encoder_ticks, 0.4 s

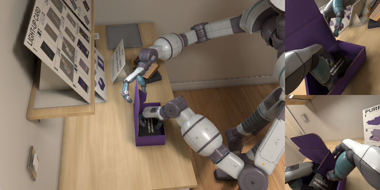R joints 55 44 -44 102 77 -41 38, 715 -63 943, -14 77 -63, 98 18 0, 55, tips 20 19 154, 30 94 155, 5 94 155. L joints 47 32 -43 114 27 -71 29, 646 42 848, 3 -7 -100, -91 41 -6, 51, tips 22 -22 153, 30 -94 155, 6 -94 154. Torso joints 502. Base. Camera 775 1030 2063, -6 -70 -71, -100 8 1
2672,2547,1545,3205,2920,1582,2486,55,20,19,154,30,94,155,5,94,155,2578,2416,1556,3349,2360,1239,2378,51,22,-22,153,30,-94,155,6,-94,154,502,0,0,2048

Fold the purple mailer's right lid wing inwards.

2619,2516,1571,3250,2704,1647,2696,54,23,20,154,30,94,155,5,94,155,2566,2416,1554,3340,2346,1264,2377,53,23,-22,154,29,-94,155,6,-95,154,501,0,0,2048
